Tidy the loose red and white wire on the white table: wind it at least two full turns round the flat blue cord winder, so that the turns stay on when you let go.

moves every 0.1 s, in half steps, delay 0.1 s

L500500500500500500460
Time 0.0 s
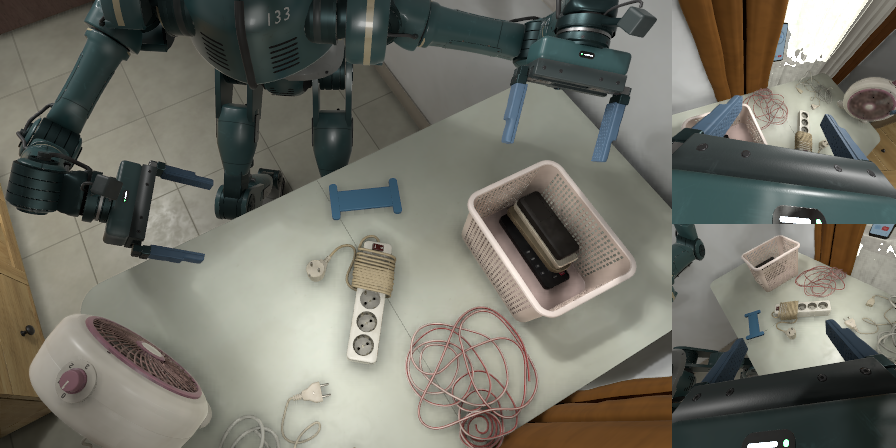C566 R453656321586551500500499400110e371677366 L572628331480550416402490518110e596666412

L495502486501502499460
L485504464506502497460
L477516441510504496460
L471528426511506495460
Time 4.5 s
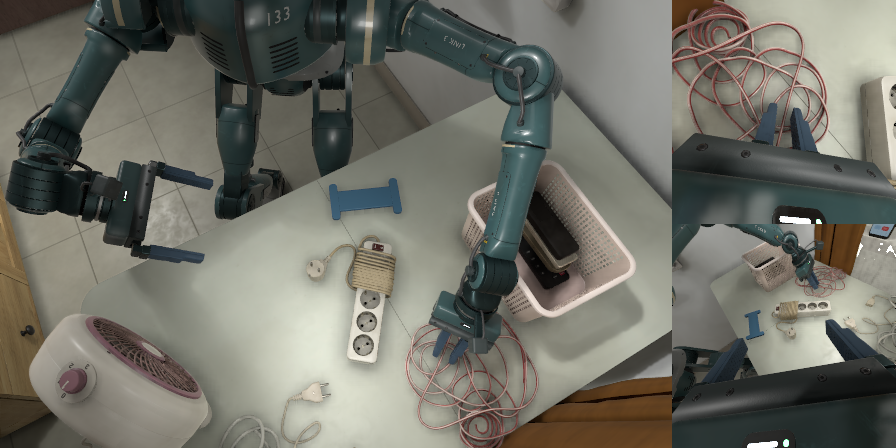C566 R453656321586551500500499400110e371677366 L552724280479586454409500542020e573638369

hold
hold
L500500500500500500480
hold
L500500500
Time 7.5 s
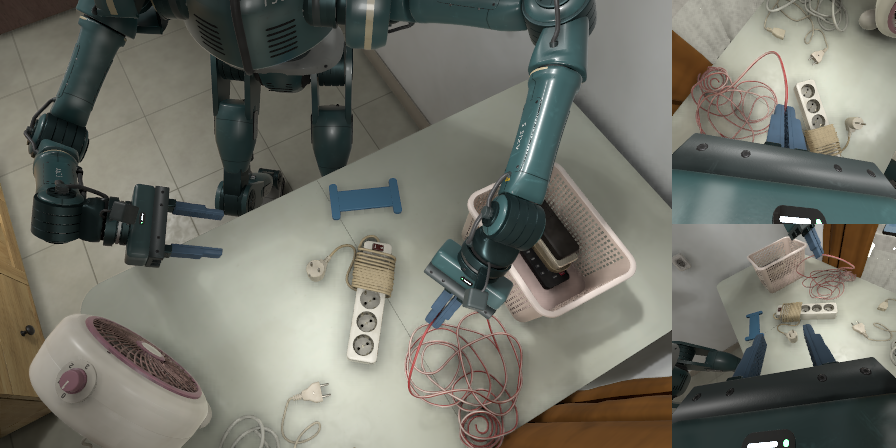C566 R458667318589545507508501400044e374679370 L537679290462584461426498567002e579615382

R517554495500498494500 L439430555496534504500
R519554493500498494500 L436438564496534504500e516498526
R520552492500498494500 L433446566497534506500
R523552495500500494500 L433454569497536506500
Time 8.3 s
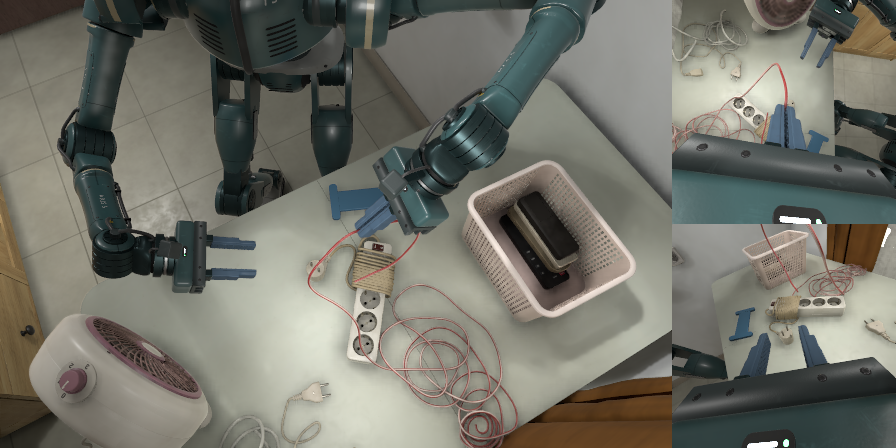C566 R468689316592538509509500400041e382690374 L507657320441579482470499595002e583612391

R527528499500500500500 L446490554498524504500
R523520501 L461494540498518504500
R518512502 L471496528500514503500
R513506502 L480498519500510503500
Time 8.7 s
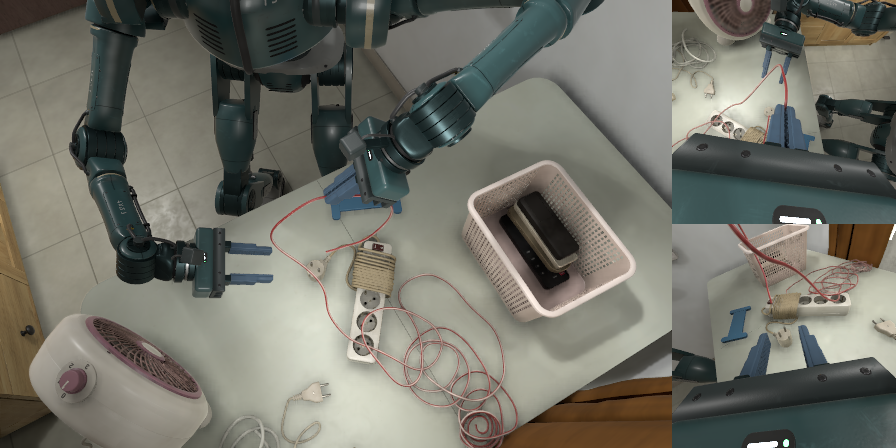C566 R473694316592538509509500400041e385692374 L498655328437577489483500599002e582612391

R508504500 L487500512
L496500504500502500500
hold
L500500500
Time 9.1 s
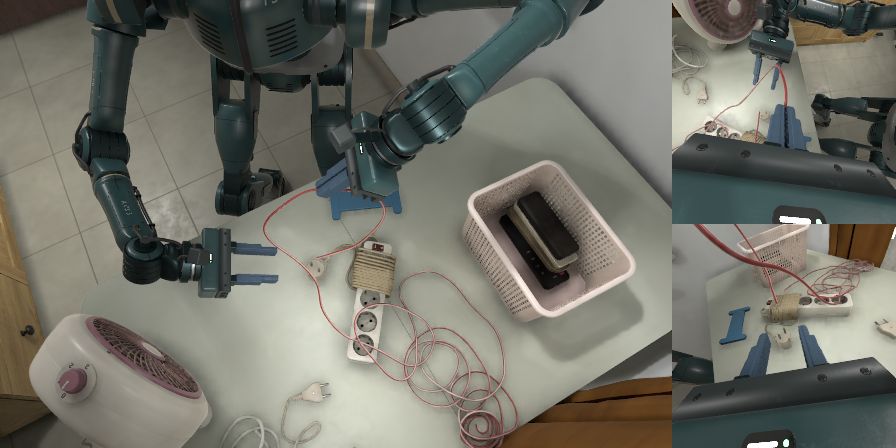C566 R475695316592538509509500400041e386692374 L496655330436577492487500599002e582611390

hold
hold
hold
hold
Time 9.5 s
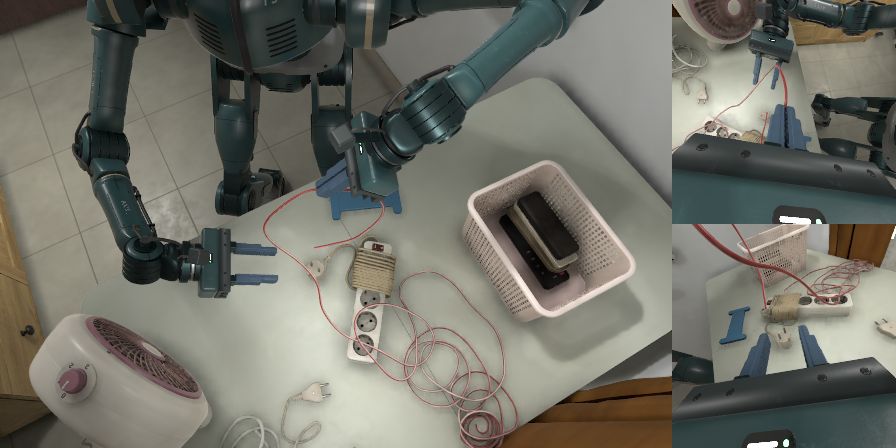C566 R475695316592538509509500400041e386692374 L496655330436577492487500599002e582611390

hold
hold
hold
hold
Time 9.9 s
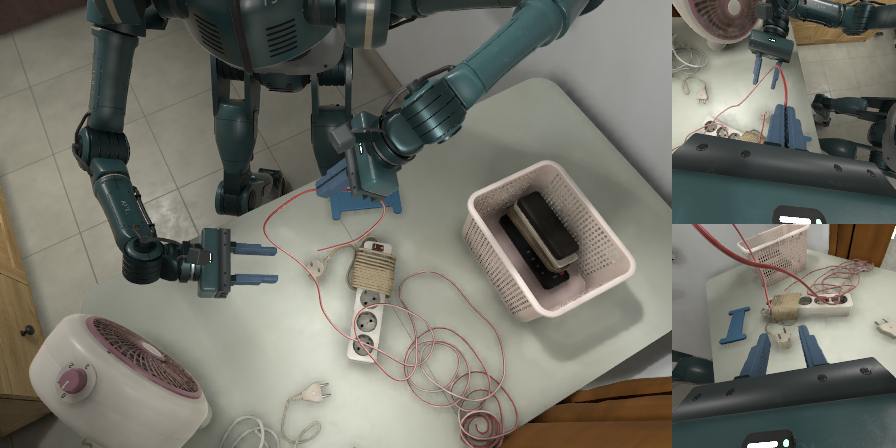C566 R474695316592538509509500400041e386692374 L496655330436577492487500599002e582611390

hold
hold
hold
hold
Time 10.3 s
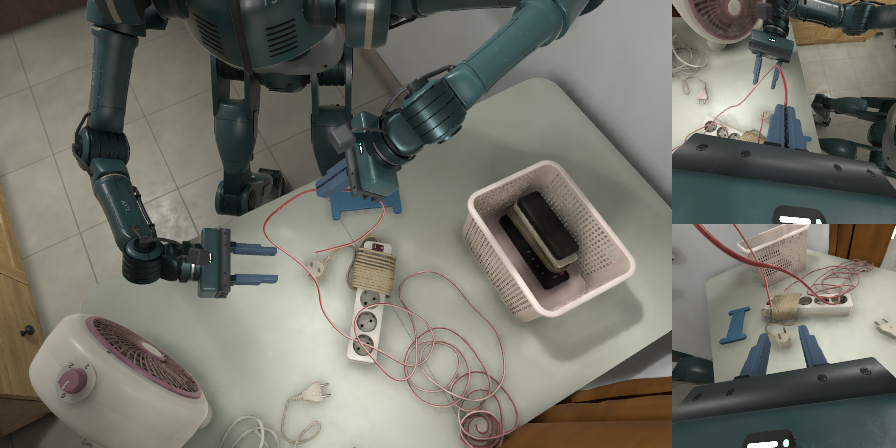C566 R474695316592538509509500400041e386692374 L496655330436577492487500599002e582611390

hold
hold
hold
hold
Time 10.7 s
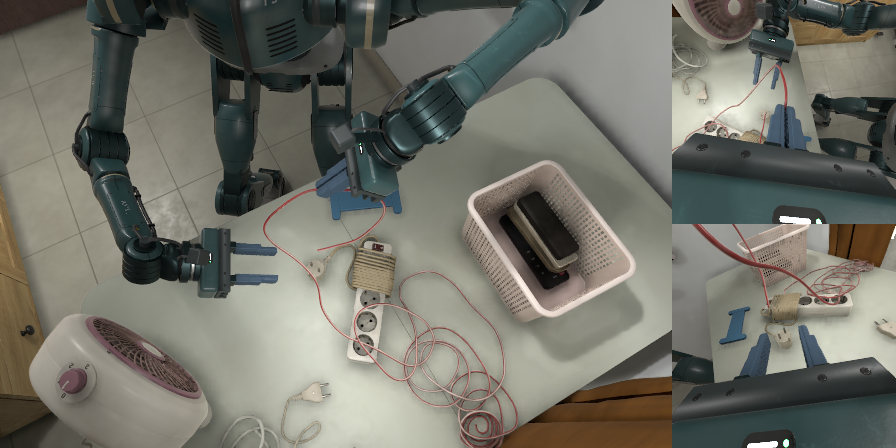C566 R474695316592538509509500400041e386692374 L496655330436577492487500599002e582611390

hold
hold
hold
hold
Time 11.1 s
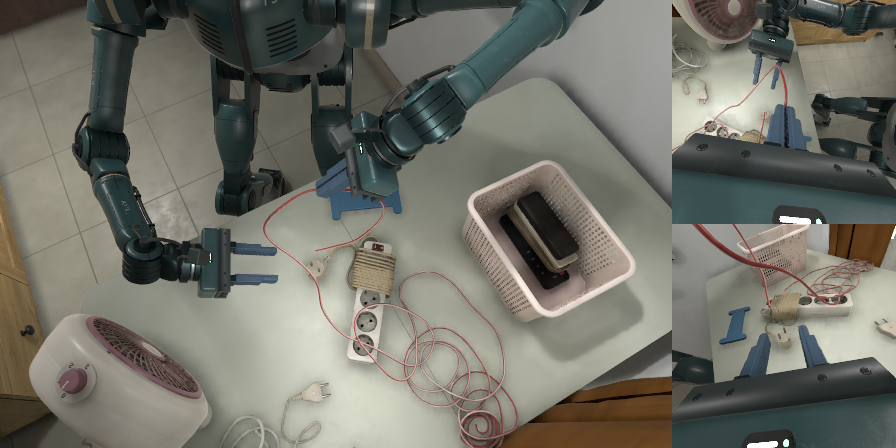C566 R474695316592538509509500400041e386692374 L496655330436577492487500599002e582611390

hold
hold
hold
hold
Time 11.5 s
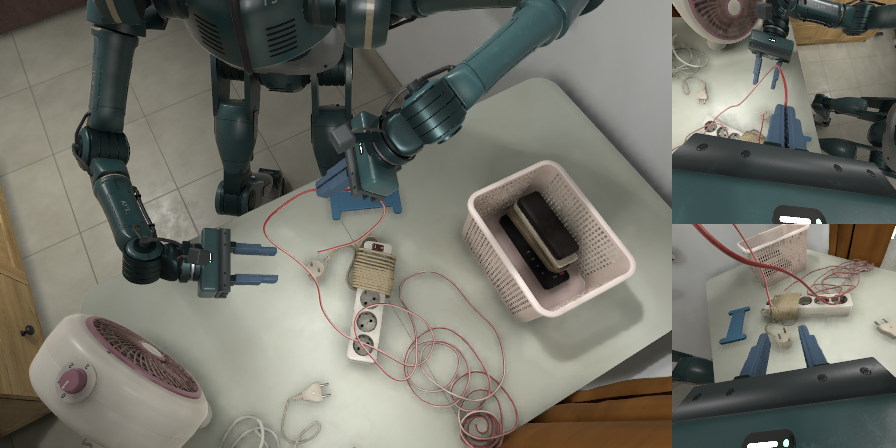C566 R474695316592538509509500400041e386692374 L496655330436577492487500599002e582611390

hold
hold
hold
R517502506500500494500
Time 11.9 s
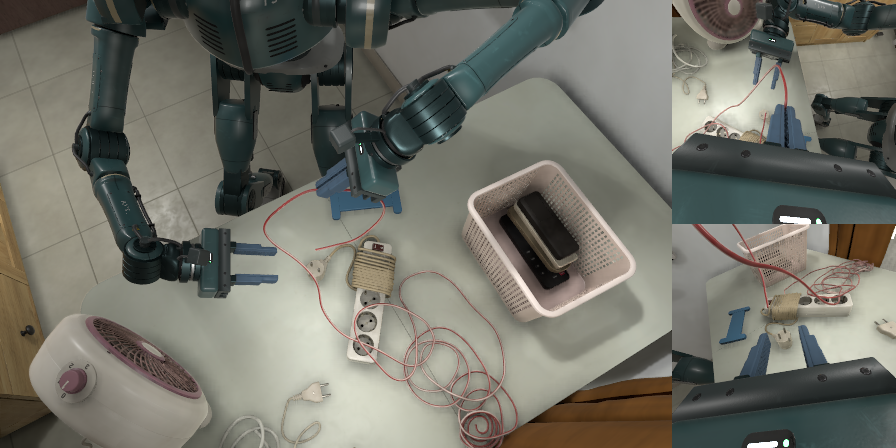C566 R474695316592538509509500400041e386692374 L496655330436577492487500599002e582611390

R536504515502502490500e521524513
R555506522500504486500
R567504524500504483500
R574500526500504486500
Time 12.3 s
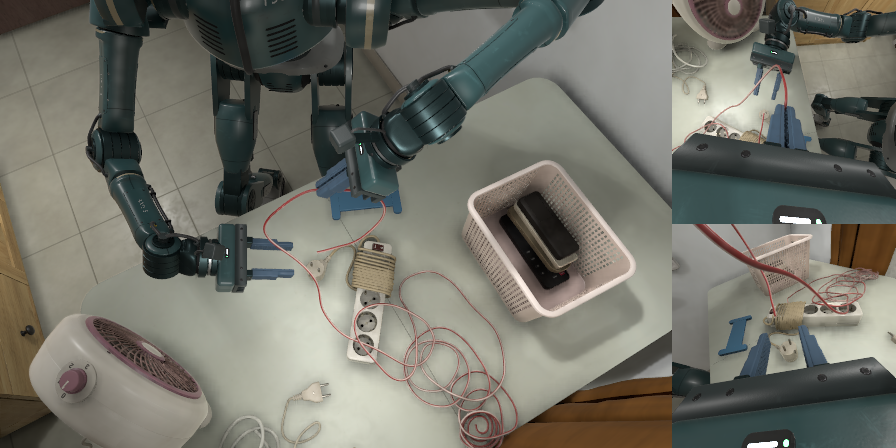C566 R486696320596528507507500400041e392698377 L496655330436577492487500599002e582611390

R573498521500504489500
R558498517
R541496511
R521496505
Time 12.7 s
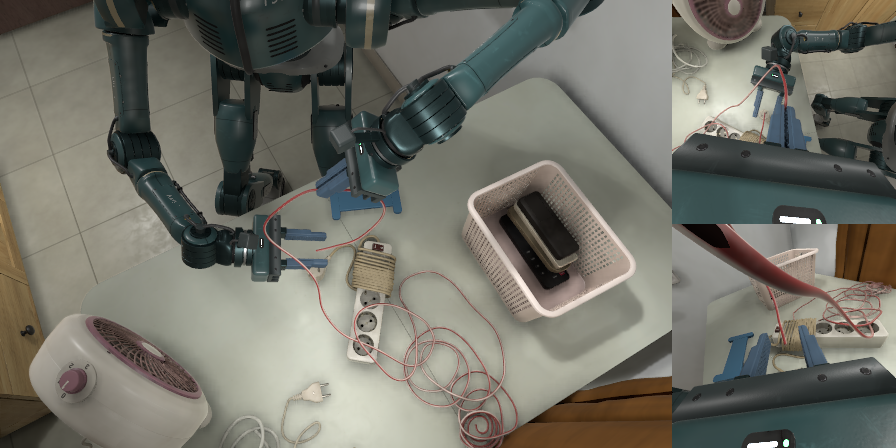C566 R498695324597523505506500400041e399700378 L496655330436577492487500599002e582611390

hold
hold
R500500500500500500460
hold
hold
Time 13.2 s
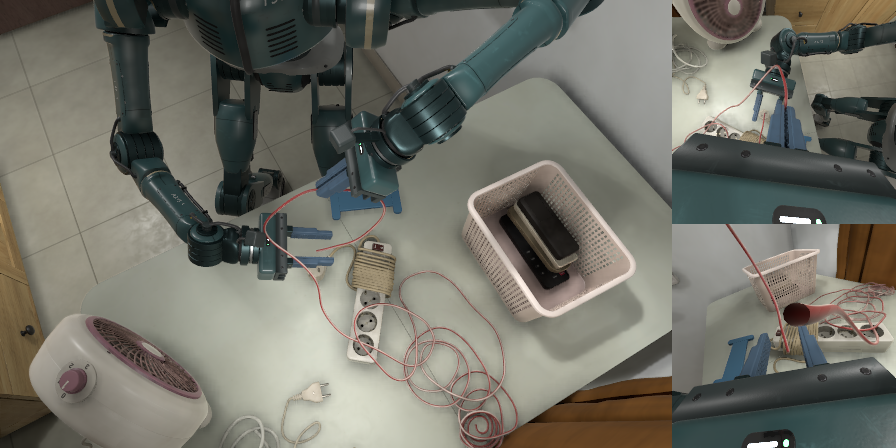C566 R499695324597523505506500400032e399700378 L496655330436577492487500599002e582611390

hold
hold
hold
hold
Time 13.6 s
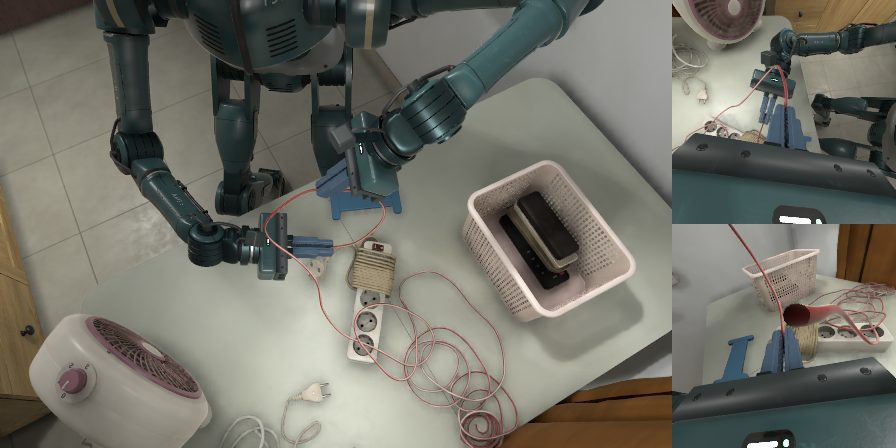C566 R499695324597523505506500400003e399700378 L496655330436577492487500599002e582611390

hold
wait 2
R479500498500502500500 L517500517500500500540
R456500498501504501500 L534504539500500497540
R436498494501510507500 L548526556500500494540
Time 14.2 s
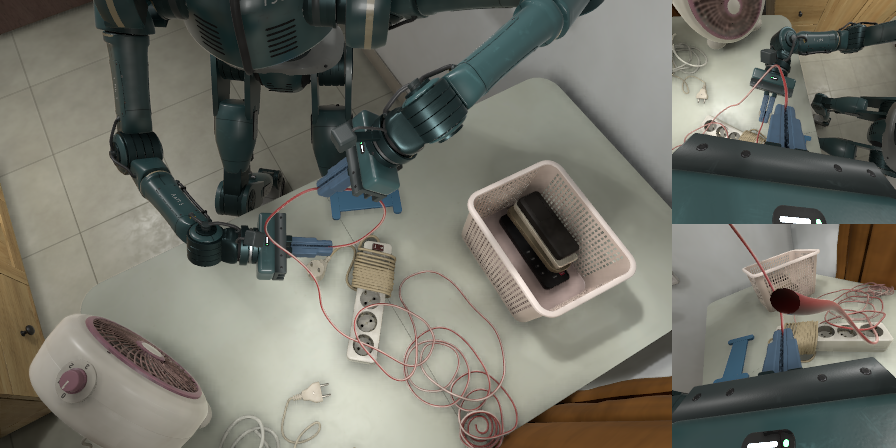C566 R496695324597523504504500400002e396701379 L498655333437577492487500599012e585614395

R422494491501516510500 L557550562500500492540e547572555
R415486490501520510500 L557568562502502490540
R415478490503520511500e436492520 L551580556502502490538
R422466491503518511500 L546586551502502490500
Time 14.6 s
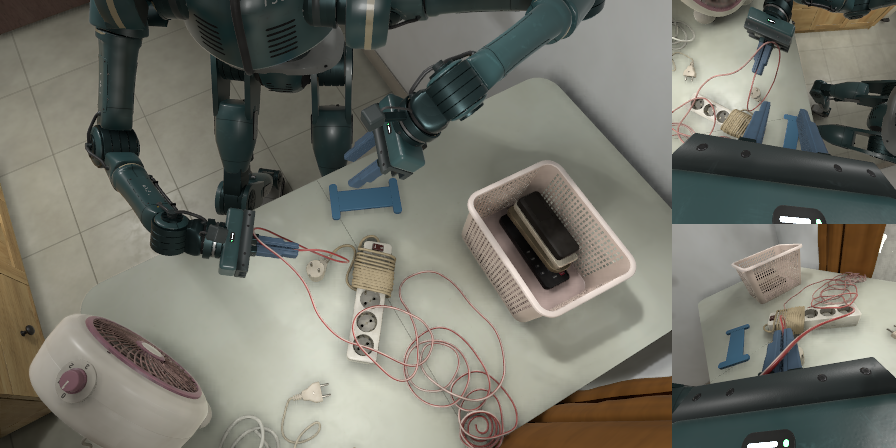C566 R481693322595529494494501400002e384700382 L509664345441580492487500599043e593627404

R431454491503518511500 L543590545502500490500
R446438493503520511500 L539594540502500490500
R460426496501520510500 L535596536502502490500
R475422499501518510500 L530598532500502489500e495570547
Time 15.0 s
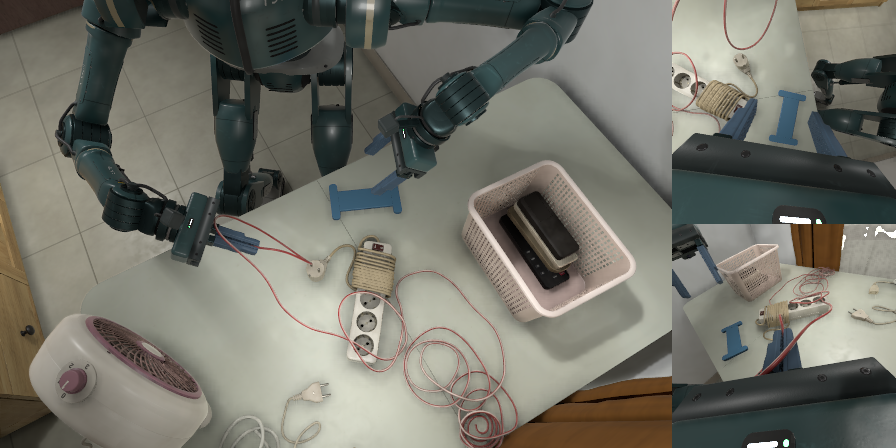C566 R465681321590539479477501403002e370693382 L519687356447584493488500599072e597655418

R484420501503518511500 L526600527500500489500e493548545
R494416503501518510500 L521604522502500493500
R500418506501516507500 L517600515502500496500
R503432506501508504500 L511584509
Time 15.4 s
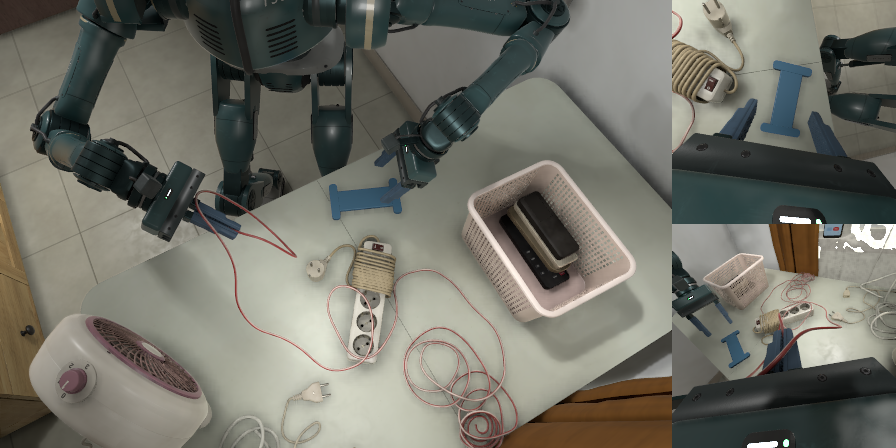C566 R462663321583545468464500407002e368682375 L524710362452587495489500599072e595664426

R504454504501502501500 L504558504500500497500
R503476503 L500530500
R501492501 L500508500
hold
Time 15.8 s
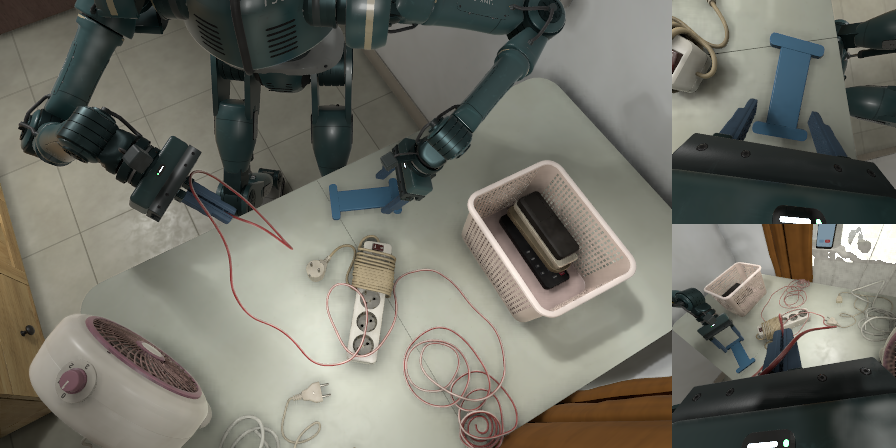C566 R463655322581547466461500408002e369678372 L525721363453588495489500599072e595664426

hold
hold
hold
hold
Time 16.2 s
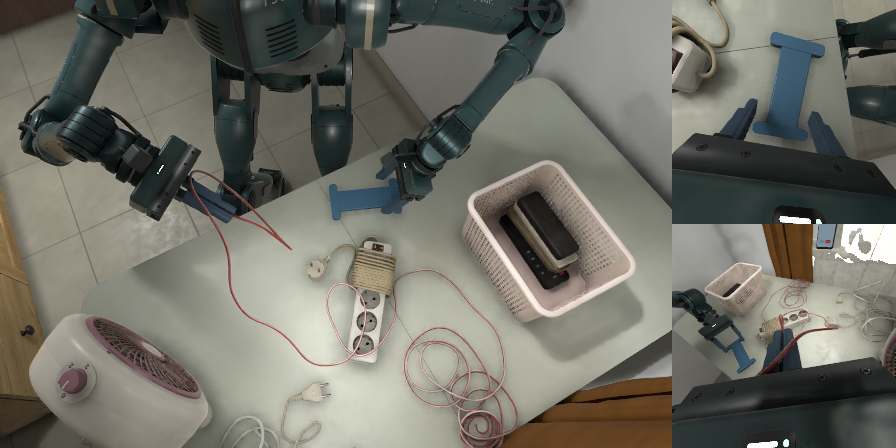C566 R463655322582547466462500408002e370678372 L525721363453588495489500599072e595664426

L500502500
L499506501
L499510501
L500512500
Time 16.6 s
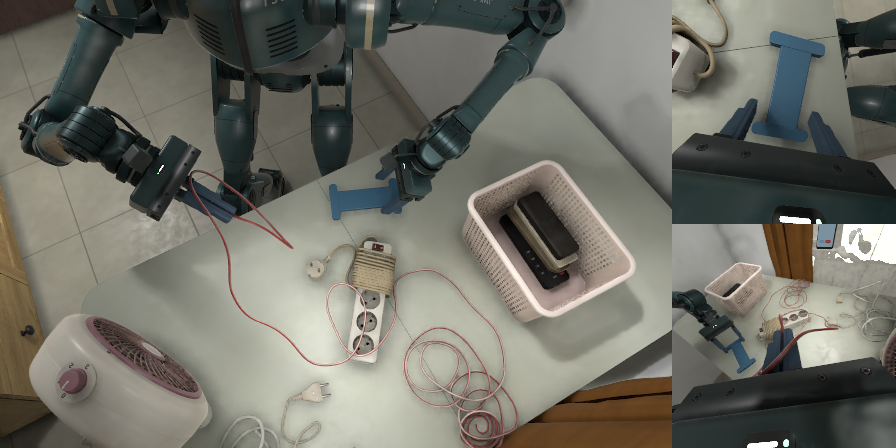C566 R463655322582547466462500408002e370678372 L525722364453588495489500599072e595664426

L500512500
L500510500
L500510500
L500512500
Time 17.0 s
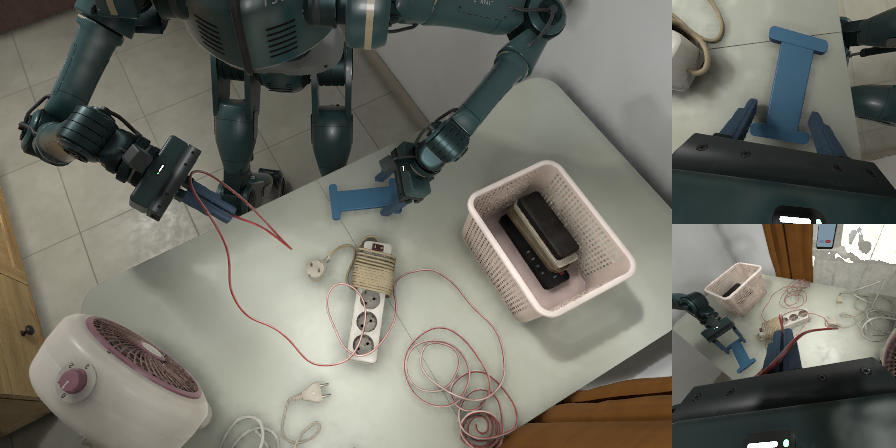C566 R463655322582547466462500408002e369678372 L525724364454588495489500599072e595664426

L500512500
L500510500
L500500500
hold
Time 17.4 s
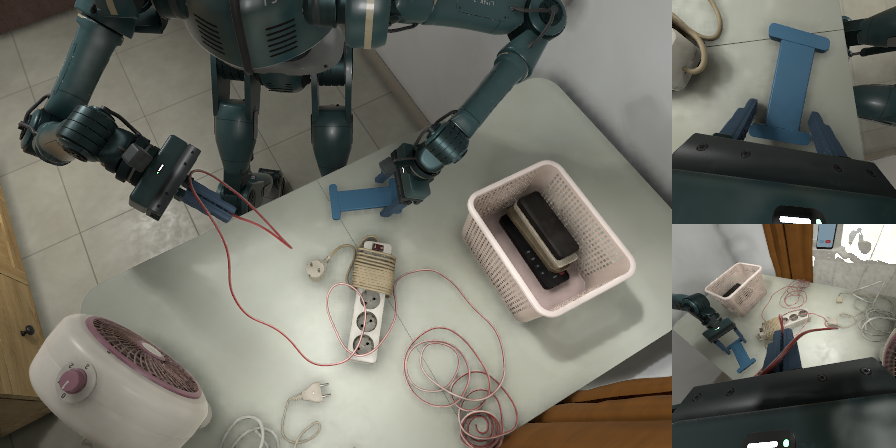C566 R463655322582547466462500408002e369678372 L525725364453588495489500599072e595664425

hold
hold
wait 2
R494500503503500506500 L500500500500498500460
R489502505505498514500 L500500500500498500460
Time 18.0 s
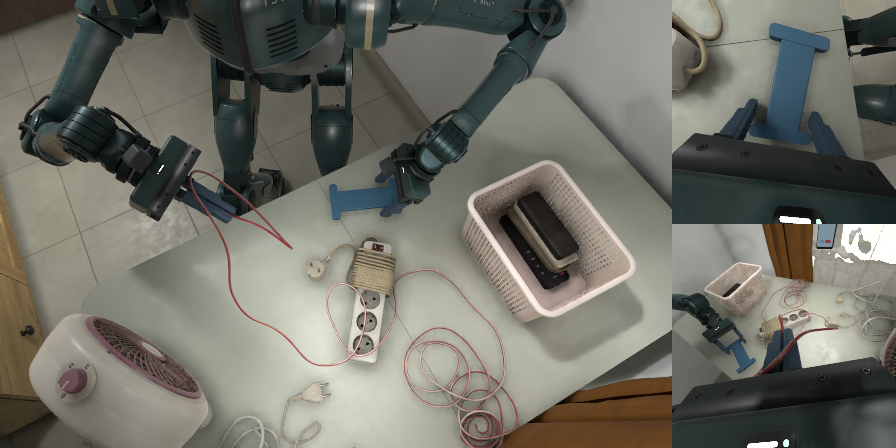C566 R463655322582547466462500408002e369678372 L525725364454588495489500599072e595664426

R484502507508498523500 L500500500499500501460
R480502508511498529500 L500500500499500501460
R476502509512496530500 L500500500500500500460
R474502511511496529500 L500500500500500500490
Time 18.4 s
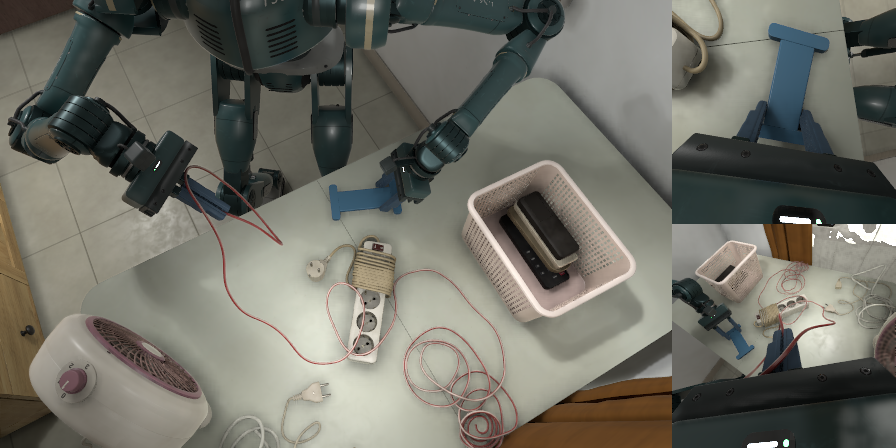C566 R459655324572563471463500407002e369668367 L525725364453588494488500599047e595664426

R474502511511496529500 L500500500500500500490
R477500511512498530500 L500500500500500500490
R477500511512498530500
R476500509511496529500
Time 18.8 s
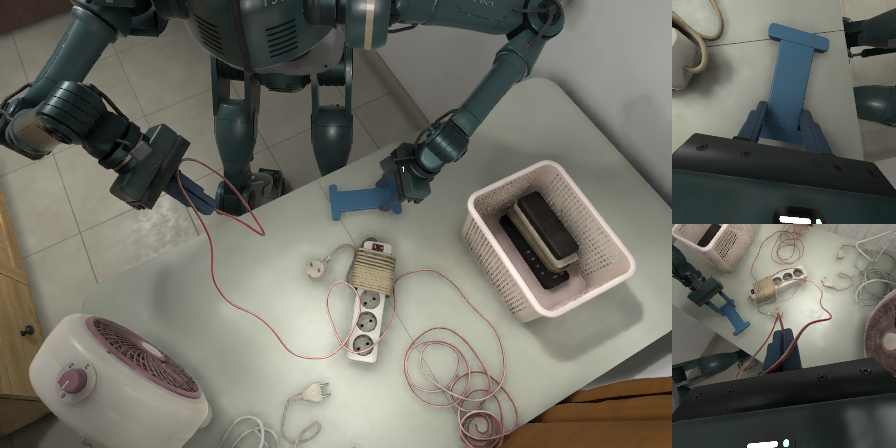C566 R453656326556580479465500406002e371658364 L525725364453588494488500599046e595664427

R476500509511496529500e509454489
R476500509511498529500e502446493
R480500508509498524500e497450497
R484500507505498517500e499462499
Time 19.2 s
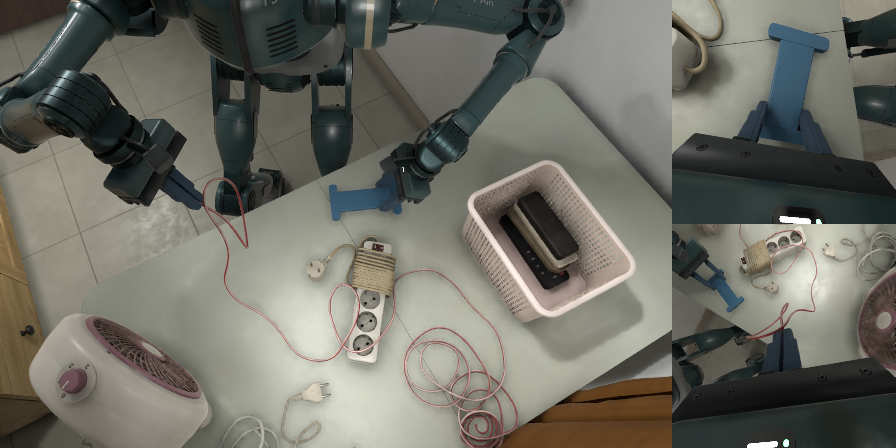C566 R448656328538592487467500405002e372648362 L525725364453588494488500599046e595664426

R491498503503498509500e500486500
Re501496499
hold
hold
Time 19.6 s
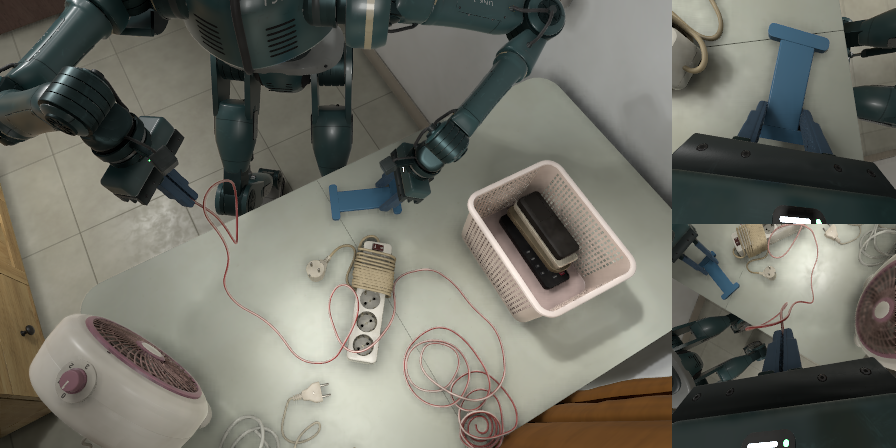C566 R447656329532594489469500405002e372646362 L525725364453588494488500599046e595665427

hold
hold
hold
hold
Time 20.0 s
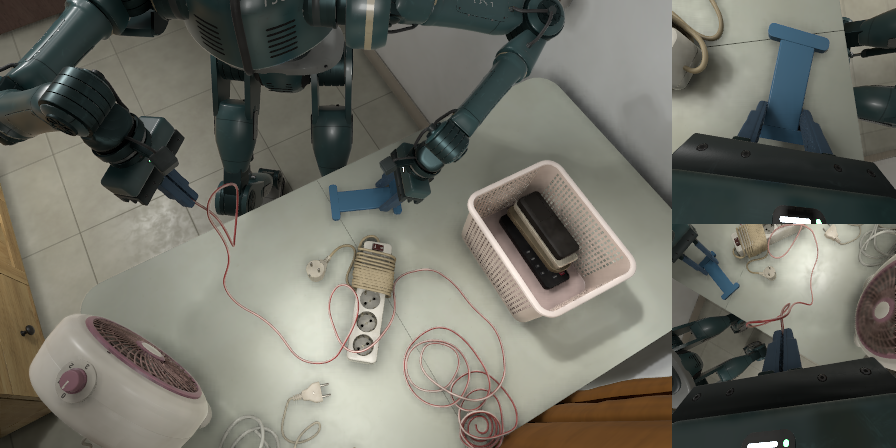C566 R447656329532594489469500405002e372646362 L525725364453588494488500599046e595665427

hold
R500502500509526497500e487484507
R500502500519554493500
R500498500526576492500
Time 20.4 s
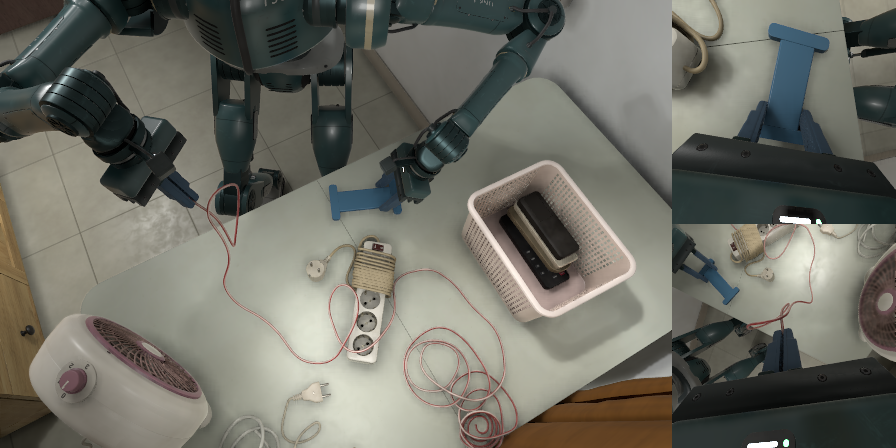C566 R447656329533594489451507413002e370643363 L525725364453588494488500599046e595664426

R501500501531592489500
R501500501533598488500
R499500501534598489500
R500500500534598489500
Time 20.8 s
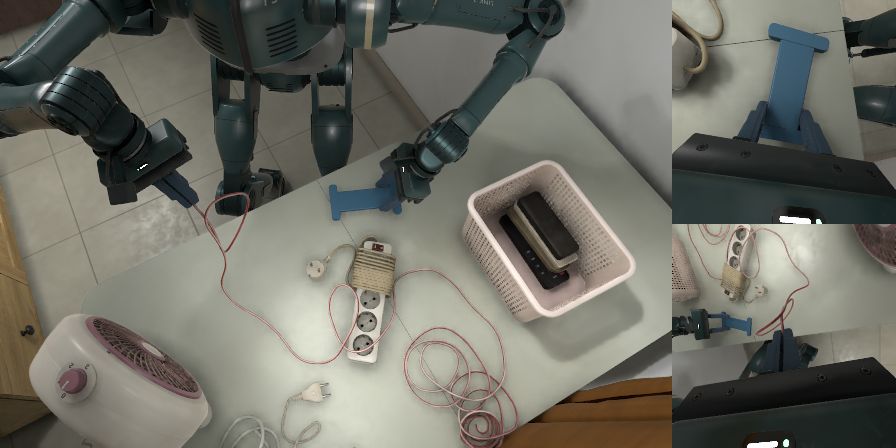C566 R447656329533594489411527462002e370643363 L525725364453588494488500599046e595664426

R500500500534598489500
R500500500534600489500
R499500499534600489500
R499500499534598489500
